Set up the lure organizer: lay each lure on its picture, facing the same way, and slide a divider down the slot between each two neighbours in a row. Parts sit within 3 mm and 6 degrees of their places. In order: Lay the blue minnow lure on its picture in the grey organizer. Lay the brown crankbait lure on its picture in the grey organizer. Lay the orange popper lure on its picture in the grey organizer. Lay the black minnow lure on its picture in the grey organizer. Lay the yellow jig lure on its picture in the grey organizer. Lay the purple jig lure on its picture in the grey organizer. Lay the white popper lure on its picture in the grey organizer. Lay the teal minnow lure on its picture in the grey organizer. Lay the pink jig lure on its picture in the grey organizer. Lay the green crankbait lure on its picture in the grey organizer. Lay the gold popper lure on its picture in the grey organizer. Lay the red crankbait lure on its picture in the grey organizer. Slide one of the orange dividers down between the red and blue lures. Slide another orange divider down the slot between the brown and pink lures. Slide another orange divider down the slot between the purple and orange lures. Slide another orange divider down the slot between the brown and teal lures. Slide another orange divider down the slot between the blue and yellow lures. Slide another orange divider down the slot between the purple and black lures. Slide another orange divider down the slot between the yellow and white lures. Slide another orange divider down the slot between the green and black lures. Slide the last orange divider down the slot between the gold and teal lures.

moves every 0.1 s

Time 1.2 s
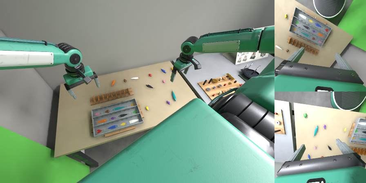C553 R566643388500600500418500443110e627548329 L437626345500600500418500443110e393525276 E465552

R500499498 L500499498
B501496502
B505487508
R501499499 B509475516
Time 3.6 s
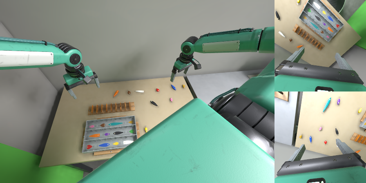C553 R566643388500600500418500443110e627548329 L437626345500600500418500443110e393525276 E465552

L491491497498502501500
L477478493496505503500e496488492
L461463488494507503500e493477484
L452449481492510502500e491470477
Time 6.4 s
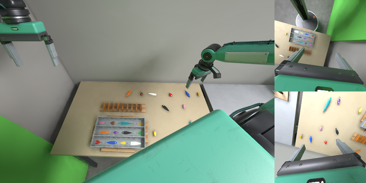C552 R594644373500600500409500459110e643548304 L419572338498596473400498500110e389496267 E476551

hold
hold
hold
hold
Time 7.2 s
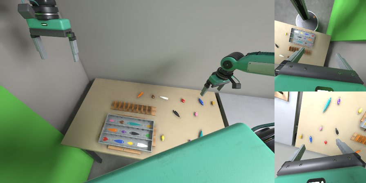C551 R608644363500600500405500468110e649548290 L429572345495596473400498510110e393496277 E481550

R502509500500501500460
R505518504500501500460
R508525509500502500460
R512532514500503500469
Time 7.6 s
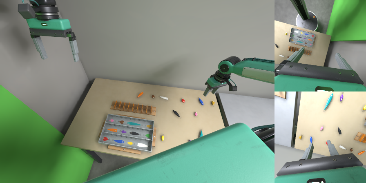C551 R610653366500600499404500471040e650560289 L430572345495596473400498510110e393496278 E481550

R516537518501504500500
R517541521501505500500
R517542522501505499500
R517543522501505499500
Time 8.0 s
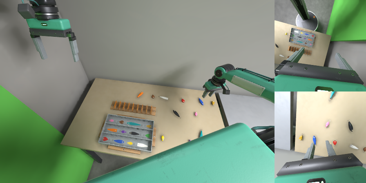C551 R618671375500600500403500477039e645586290 L429572345495596473401498510110e393496277 E481550

R517543522501505499500
R516544520501504499500
R514543517501503499500
R510538513501503500500
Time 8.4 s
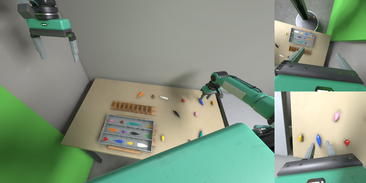C551 R625691383500600499401500483039e636604295 L429572345495596473400498510110e393496277 E481550

R506529508
R503517504
R501507500
hold
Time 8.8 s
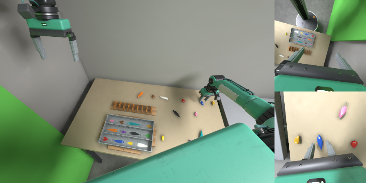C551 R626698385500600500401500484039e631609297 L429572345495596473400498510110e393496277 E481550

R500499499
hold
hold
hold
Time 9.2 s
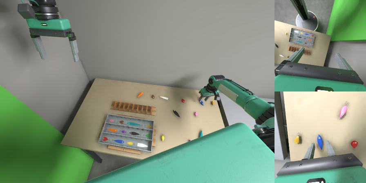C551 R626698385500600500401500484039e630610298 L429572345495596473400498510110e393496277 E481550

hold
R500497498
R500496497
hold
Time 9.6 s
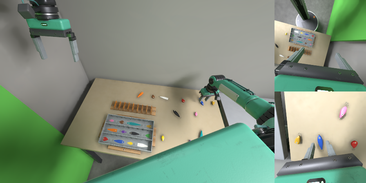C551 R626697385500600500401500484039e631609297 L430572345495596473400498510110e393496277 E481550

hold
hold
R498503499
R499508499
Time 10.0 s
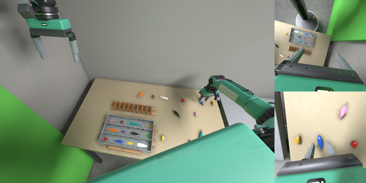C551 R626699385500600500401500484039e631609297 L429572345495596473400498510110e393496277 E481550

R499512499500501499500
R500512499
R499509499500500500500
R499504499
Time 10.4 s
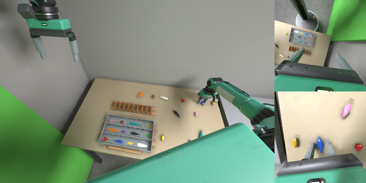C551 R626703385500600500401500485039e628612298 L429572345495596473400498510110e393496277 E481550

R500501498
hold
hold
R499498499500500500480
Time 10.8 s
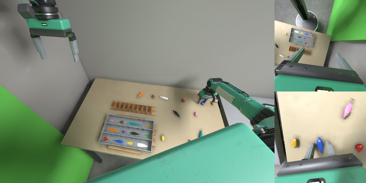C551 R626704385500600500401500485039e628613298 L430572345495596473400498510110e393496277 E481550

hold
hold
hold
hold
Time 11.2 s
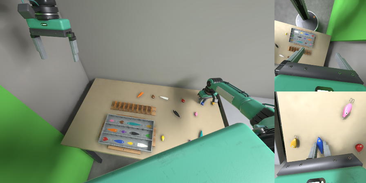C551 R626704385500600500401500485020e628613299 L430572345495596473400498510110e393496277 E481550

R500494499
R500490499
R500489498
R499490498
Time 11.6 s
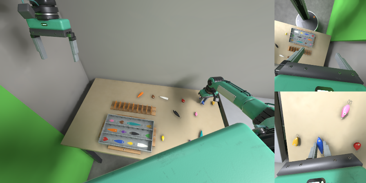C551 R626701385500600500401500485020e629611298 L430572345495596473400498510110e393496277 E481550

R499493499
R499496499
hold
hold
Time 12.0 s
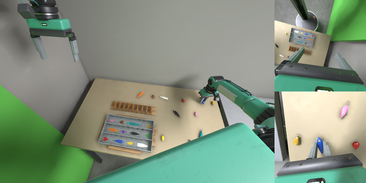C551 R626700385500600500401500485020e629611298 L429572345495596473400498510110e393496277 E481550

R497492497
R494486495500499500500
R485482491500496500500
R475481486500494500500
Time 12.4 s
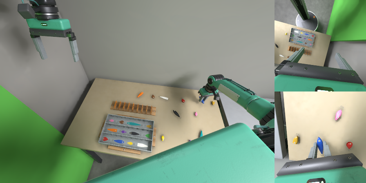C551 R621695383500600500402500481020e632608296 L429572345495596473400498510110e393496277 E481550

R462486481500491500500
R453492476500489500500
R447497473500488500500
R445498472500487500500
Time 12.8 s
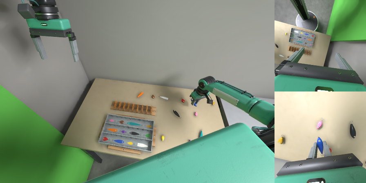C551 R601692373501600500406501465020e636606292 L429572345495596473400498510110e393496277 E481550

R443499471500487500500
R443499471500487501500
R444499472500487501500e490512504
R443499471500486500500
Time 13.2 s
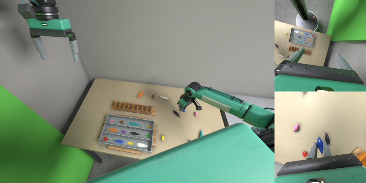C551 R577692362501600500415501447020e634610292 L430572345495596473400498510110e393496278 E481550

R444498472500487500500
R443499472500487500500
R443499472500487500500
R444499472500487500500
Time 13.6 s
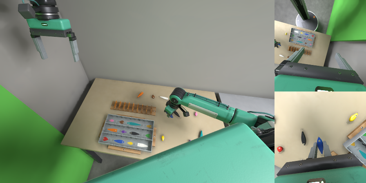C551 R553692350501600500427501432020e626618294 L430572345495596473400498510110e394496278 E481550

R443499471499486501500
R443498471499487501500
R443499471500487500500
R444499472500487500500
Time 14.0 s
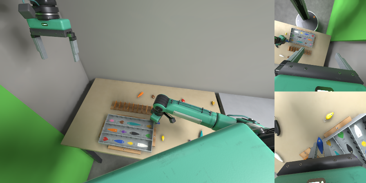C551 R529692338501600500442500419020e613629297 L430572345495596473401498510110e394496278 E481550

R444499472500487500500
R443499471500487500500
R444499472500487500500
R444499472500486501500
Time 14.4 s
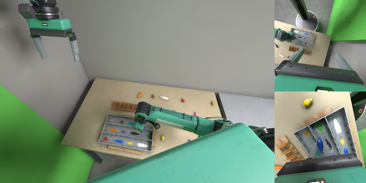C551 R502692326500600500461500408020e591640301 L430572345495596473400498510110e394496278 E481550

R444499471500486501500
R445499472500487500500
R449499474500488500500
R455499477500490500500
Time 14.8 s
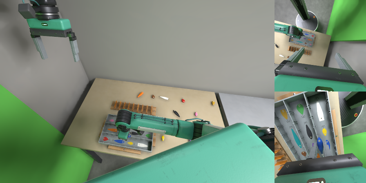C551 R482692316501600500477500403020e575644302 L430572345495596473400498510110e394496278 E481550

R467504483500492500500
R478510488500495500500
R490515493500498501500
R497516497500499501500
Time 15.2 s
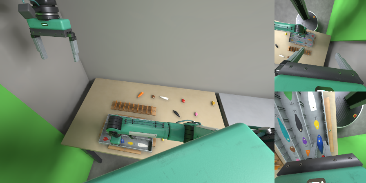C551 R474697312501600500483500401020e566646302 L430572345495596473400498510110e394496278 E481550

R500514499
R500511499
R500507499
R500503500
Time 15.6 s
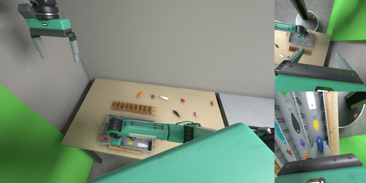C551 R474701312500600500483500401020e565647300 L430572345495596473400498510110e394496278 E481550

hold
hold
R501499499
hold
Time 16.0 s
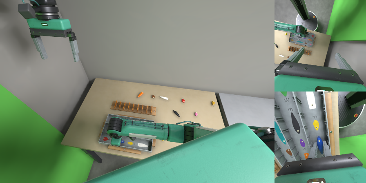C551 R474701312500600500483500401020e565647300 L430572345495596473400498510110e394496278 E481550

hold
hold
R501500499
hold
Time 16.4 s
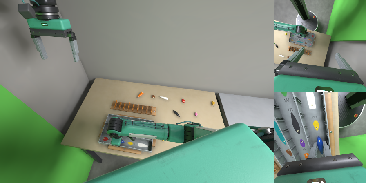C551 R474702312500600500483500401020e566647300 L430572345495596473400498510110e394496278 E481550

R501500500
hold
hold
hold
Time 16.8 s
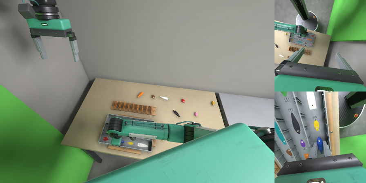C551 R474702312500600500483500401020e566647300 L430572345495596473400498510110e394496278 E481550

hold
hold
hold
R500502499
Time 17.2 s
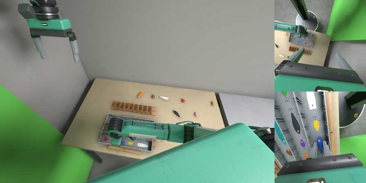C551 R474702312500600500483500401020e566647300 L430572345495596473400498510110e394496278 E481550

R499505499
R499504499
R500502500501500500506
hold
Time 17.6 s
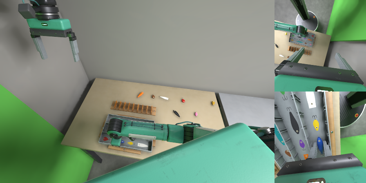C551 R473704312500600500483501401026e565647300 L430572345495596473400498510110e394496278 E481550

hold
R500499499
R500498499
R500493499
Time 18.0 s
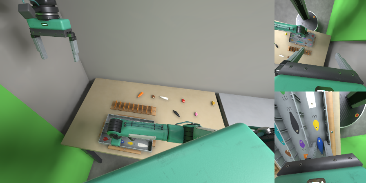C551 R473703312500600501483501401026e565647300 L430572345495596473400498510110e394496278 E481550

R501487499
R502480500
R503477503500501499500
R507481510500505500500
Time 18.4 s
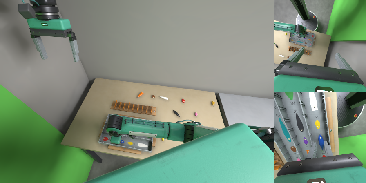C551 R474695314501600501482501402026e566646302 L430572345495596473400498510110e394496278 E481550

R513488519500509500500
R522495531499515500500
R530498542500520500517
R536500549500523500500
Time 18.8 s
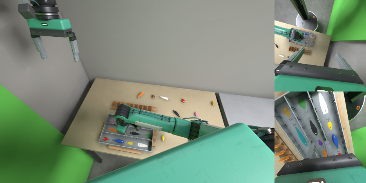C551 R485693328501600500459500409042e572644303 L430572345495596473400498510110e394496278 E481550

R538500554500525500500
R538499555500526500500
R538499556501526500500e515490510
R538499556501527500500
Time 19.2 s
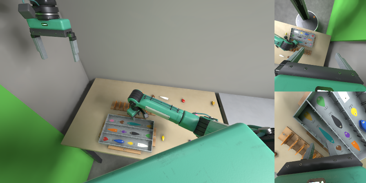C551 R501693352501600500427500431043e580641305 L430572345495596473400498510110e394496277 E481550

R539499556501527500500
R539499555500526500500
R538499556500525500500
R538500556501526500500
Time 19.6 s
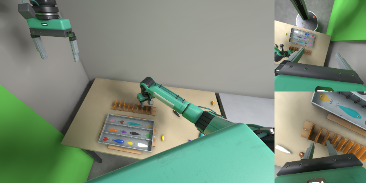C551 R518693377500600499407500464043e583637310 L430572345495596473400498510110e394496277 E481550

R536502553501525500500
R532505547501522499500
R526509539501519499500
R518511526501513500500
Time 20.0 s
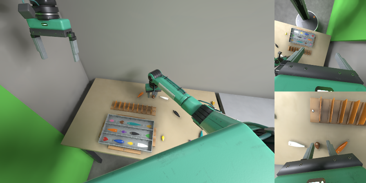C551 R531697396500600500400500495043e580633316 L430572345495596473400498510110e394496277 E481550

R511509516501508500500
R504505506
R500502501
hold
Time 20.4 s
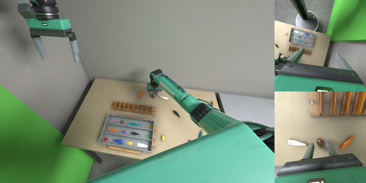C551 R533699399500600500400500500043e578632317 L430572345495596473400498510110e394496277 E481550

hold
R499499498500500500500
hold
hold
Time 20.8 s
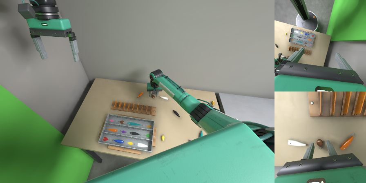C551 R533699398500600500400500500043e578632317 L430572345495596473400498510110e394496277 E481550

R500498499
hold
R500497499
hold
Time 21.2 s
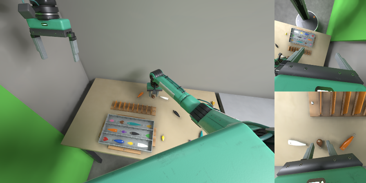C551 R533699399500600500400500499043e578632317 L430572345495596473400498510110e394496277 E481550

hold
hold
R501503499500497500500
R502507500500495500500
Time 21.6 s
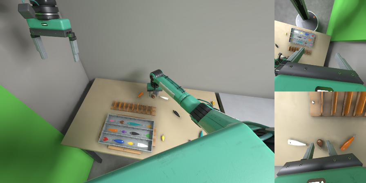C551 R533700399500600500400500497043e578632318 L430572345495596473400498510110e394496277 E481550

R501509500500496499500
R501509500
R500507499500499500500
R500504498
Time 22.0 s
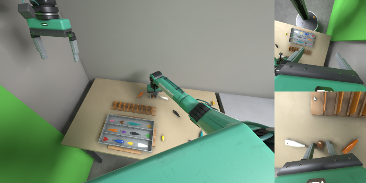C551 R534704399501600500400501494043e577632318 L430572345495596473400498510110e394496277 E481550

hold
R500499499
R500498499500500500479
hold
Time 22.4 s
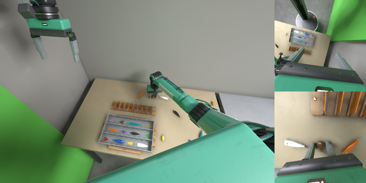C551 R533704399501600499400501494027e576632318 L430572345495596473400498510110e394496277 E481550

R500499499
hold
R500498499
R500495499
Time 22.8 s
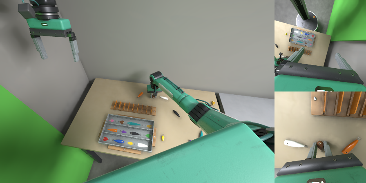C551 R533704399501600499400501494024e576632318 L430572345495596473400498510110e394496277 E481550

R500491499
R500489499
R500490498
R500493498
